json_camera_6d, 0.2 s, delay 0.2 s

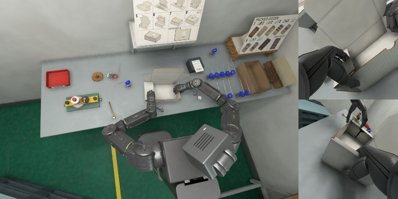R 241 -55 1206, -20 39 90, -98 -7 -19, 8, tips 14 29 102, 18 48 104, 4 51 103, -10 55 101, -23 54 92. L 26 -19 1117, -3 -4 100, -1 100 4, 66, tips 13 -1 104, 17 -78 105, 3 -80 106, -11 -78 102, -23 -79 90. Base. Camera 1133, 9 -29 -95
{"right": {"position": [0.241, -0.055, 1.206], "rotation": [0.013, 0.917, -0.400, -0.979, -0.069, -0.192], "gripper": 0.008, "thumb": [0.014, 0.029, 0.102], "index": [0.018, 0.048, 0.104], "middle": [0.004, 0.051, 0.103], "ring": [-0.010, 0.055, 0.101], "little": [-0.023, 0.054, 0.092]}, "left": {"position": [0.026, -0.019, 1.117], "rotation": [1.000, 0.012, 0.027, -0.013, 0.999, 0.038], "gripper": 0.066, "thumb": [0.013, -0.001, 0.104], "index": [0.017, -0.078, 0.105], "middle": [0.003, -0.080, 0.106], "ring": [-0.011, -0.078, 0.102], "little": [-0.023, -0.079, 0.090]}, "base": [0.000, 0.000, 0.000]}

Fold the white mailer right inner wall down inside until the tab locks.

{"right": {"position": [0.239, -0.048, 1.222], "rotation": [0.007, 0.908, -0.420, -0.978, -0.082, -0.192], "gripper": 0.000, "thumb": [0.015, 0.044, 0.097], "index": [0.017, 0.039, 0.101], "middle": [0.004, 0.051, 0.104], "ring": [-0.010, 0.054, 0.101], "little": [-0.023, 0.054, 0.092]}, "left": {"position": [0.024, -0.014, 1.127], "rotation": [1.000, 0.002, 0.023, -0.002, 1.000, -0.001], "gripper": 0.051, "thumb": [0.013, -0.001, 0.104], "index": [0.017, -0.078, 0.105], "middle": [0.003, -0.054, 0.103], "ring": [-0.011, -0.078, 0.102], "little": [-0.023, -0.079, 0.090]}, "base": [0.000, 0.000, 0.000]}
